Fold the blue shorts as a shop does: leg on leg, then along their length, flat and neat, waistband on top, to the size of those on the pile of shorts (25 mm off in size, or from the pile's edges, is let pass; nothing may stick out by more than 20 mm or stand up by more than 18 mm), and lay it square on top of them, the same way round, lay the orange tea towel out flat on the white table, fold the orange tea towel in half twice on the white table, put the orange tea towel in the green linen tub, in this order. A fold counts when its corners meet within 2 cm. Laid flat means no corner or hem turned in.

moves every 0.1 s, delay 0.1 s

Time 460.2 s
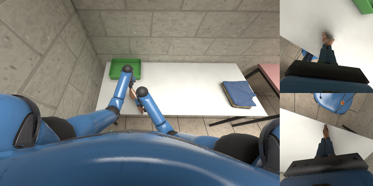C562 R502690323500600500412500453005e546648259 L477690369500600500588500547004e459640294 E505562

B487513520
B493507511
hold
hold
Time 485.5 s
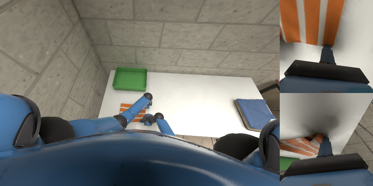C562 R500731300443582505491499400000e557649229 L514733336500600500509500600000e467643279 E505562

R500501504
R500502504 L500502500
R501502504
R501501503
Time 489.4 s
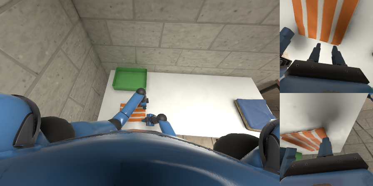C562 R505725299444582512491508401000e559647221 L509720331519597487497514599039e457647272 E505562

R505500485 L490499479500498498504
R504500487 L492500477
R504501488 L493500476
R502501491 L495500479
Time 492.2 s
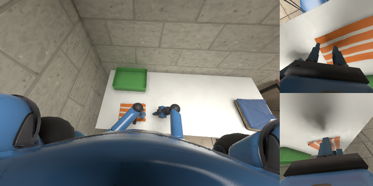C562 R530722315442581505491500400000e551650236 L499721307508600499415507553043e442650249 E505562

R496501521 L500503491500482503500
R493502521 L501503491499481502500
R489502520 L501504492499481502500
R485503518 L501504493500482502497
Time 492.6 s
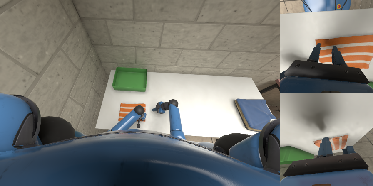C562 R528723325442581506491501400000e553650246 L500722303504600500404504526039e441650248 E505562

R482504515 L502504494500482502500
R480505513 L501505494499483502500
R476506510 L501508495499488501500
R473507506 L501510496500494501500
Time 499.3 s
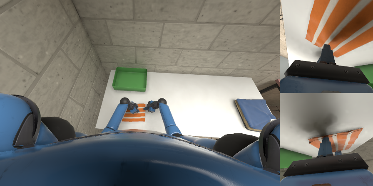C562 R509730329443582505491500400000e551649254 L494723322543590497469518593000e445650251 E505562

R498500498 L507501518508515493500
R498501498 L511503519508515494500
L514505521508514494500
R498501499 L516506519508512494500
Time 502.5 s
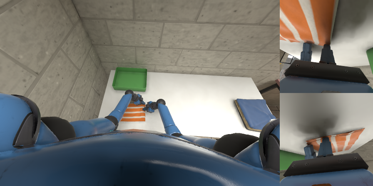C562 R507732329443582505491500400000e551649254 L509730344557582495509500600000e454646279 E505562

L501502510
L501502508
L500501506
L500500504
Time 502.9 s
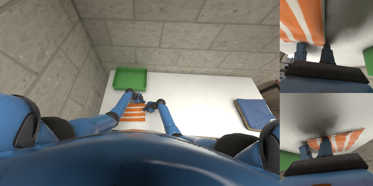C562 R507732329443582505491500400000e551649254 L510731348557582494509500600000e455644284 E505562

hold
hold
hold
L500496500
L500491499
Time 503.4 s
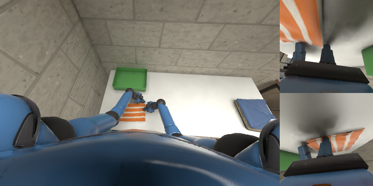C562 R507732329443582505491500400000e551649254 L510730348557582495509500600000e455643285 E505562

L500492495
L500496492
L499503493
L500507498
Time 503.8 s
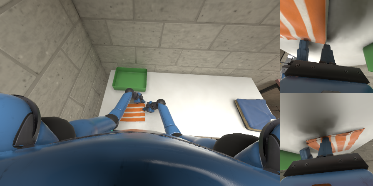C562 R507731329443582505491500400000e551649254 L510728346557582495509500600000e454645281 E505562

L500508502
L500506504
L500503503
hold
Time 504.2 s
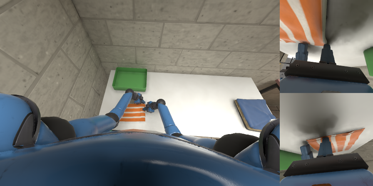C562 R507732329443582505491500400000e551649254 L510731347557582495509500600000e455644283 E505562

hold
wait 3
L500501500
L500502500
L500502500
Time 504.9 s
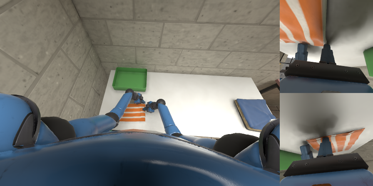C562 R507732329443582505491500400000e551649254 L510731347557582495509500600000e455644283 E505562

hold
L500502500
hold
L500502500
L500503499
L500502498
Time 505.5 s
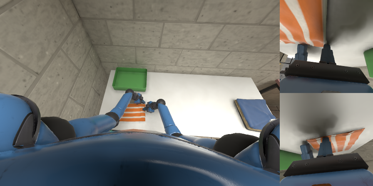C562 R507732329443582505491500400000e551649255 L510732347557582495509500600000e455644284 E505562

L500502497
L500502496
L500502496
L499502495
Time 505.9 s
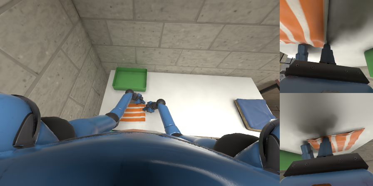C562 R507732329443582505491500400000e551649254 L510732346557582495509500600000e455644283 E505562

L499502495
L500502496
L500502496
L499503496
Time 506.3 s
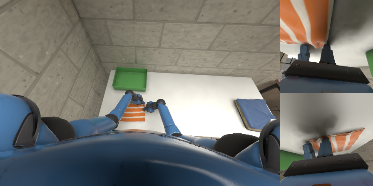C562 R507732329443582505491500400000e551649254 L509732345557582495509500600000e454645281 E505562

L499503496
L499502495
hold
hold
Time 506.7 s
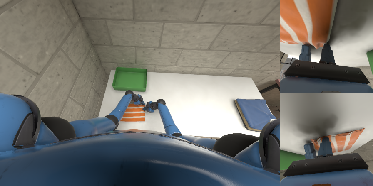C562 R507732329443582505491500400000e551649254 L509732343557582495509500600000e454646280 E505562

hold
hold
L500502501
L500502502
L501502503
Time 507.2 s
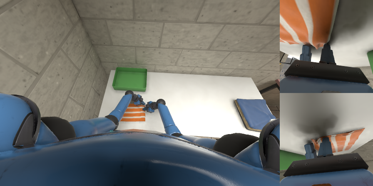C562 R507732329443582505491500400000e551649255 L509732343557582495509500600000e454645280 E505562

L501501504
L500501504
L500502504
L500501504
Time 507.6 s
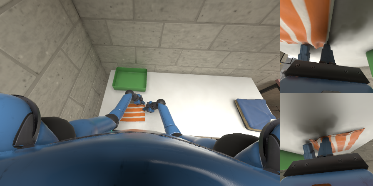C562 R507731329443582505491500400000e551649254 L509732345557582494509500600000e454645281 E505562

R500502499 L500501503
hold
hold
hold
R502498499500500500500 L499490502
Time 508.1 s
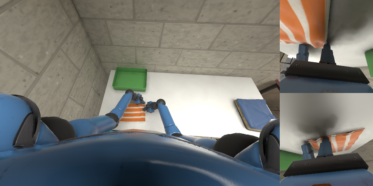C562 R507731329443582505491500400000e551649254 L510732346557582495509500600000e455644283 E505562

R505495499 L495478500500498501500
R508493500 L481475490497493502500
R509493500 L468480479494489504510
R506495501 L471487475492487505506
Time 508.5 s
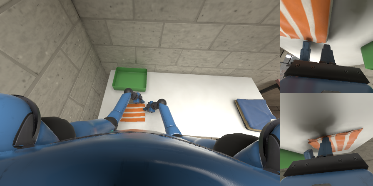C562 R509730328443582505491500400000e551649252 L506724344556583496504502600000e452647274 E505562

R503498502 L482493475492486505508
R502499504 L489497477492485506500
R502500506 L492499478492485507500
R501500507 L493500479492485507508
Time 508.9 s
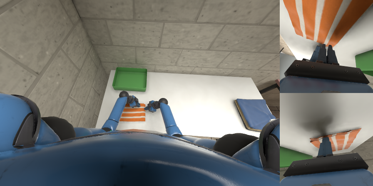C562 R511728330443582505491500400000e552649253 L496720334550587497482513597002e448650261 E505562

R501499506 L493500479493485506511
R501499505 L494499480493485506500
R500500505 L495499480493485506504
R500500505 L497500482493485506500
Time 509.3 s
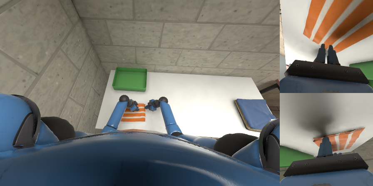C562 R512728332443582505491500400000e551649256 L493720324541591498458521588013e445650251 E505562

R501499505 L498501483494485506505
R501500506 L500502483495484506500
R500500506 L502502483496484507505
R499500505 L503502483496484507500
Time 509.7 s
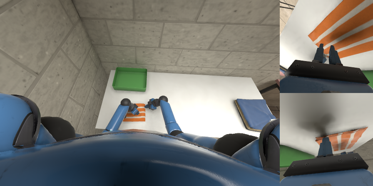C562 R512728334443582505491500400000e551649258 L492720316532595498436523574022e442650245 E505562

R499500505 L505502484496484506505
R499499504 L506503485496484506500
R499500504 L507503485496484507505
R499500503 L508503487496484507500
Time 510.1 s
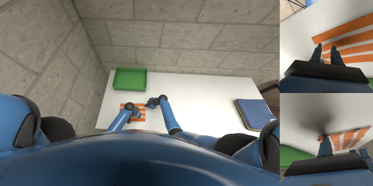C562 R512728337443582505491500400000e551648261 L494721309522597500418519554032e439649243 E505562

R498500503 L508503489497483507505
R498500503 L508503491498483507500
R498500502 L508503492498484507504
R497500501 L510504493499484507500
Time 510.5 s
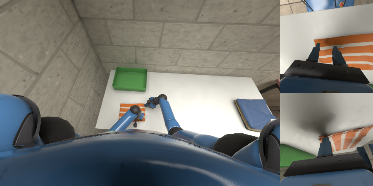C562 R511728338443582505491500400000e551648262 L498723304511599500405511531042e439650245 E505562

R496500501 L511505494500484508504
R496501501 L511505495499486507500
R496501500 L512507495499488506500
R496502500 L511511496500492507500
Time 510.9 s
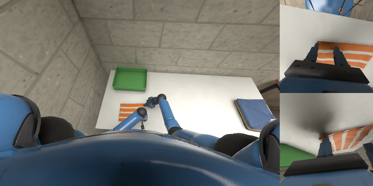C562 R509729339443582505491500400000e550648263 L502725302500600500400499508050e443650251 E505562

R497503500 L508512497500497507500
R498501500 L505508499
R499500500
hold
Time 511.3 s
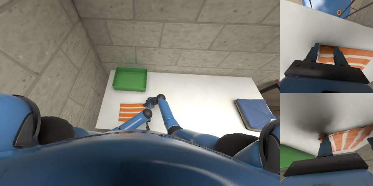C562 R508729339443582505491500400000e550647264 L506730300491600500400491500050e449650255 E505562

hold
hold
R500501500 L500502500
R499502500 L500504501500499500500
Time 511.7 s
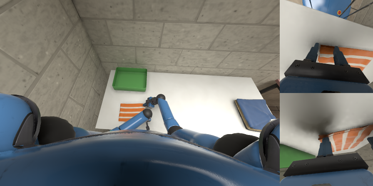C562 R508729339443582505491500400000e550647264 L506730300491600500400491500050e449650255 E505562

R499502501 L500505502
R499502501 L500505502
R498502500 L500505502
hold
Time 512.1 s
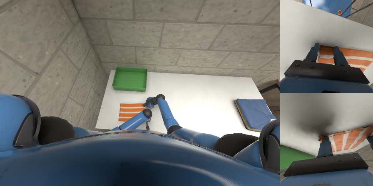C562 R507730339443582505491500400000e550647265 L506732301491600500400491500050e450650256 E505562

hold
hold
hold
R500501500
R500502500
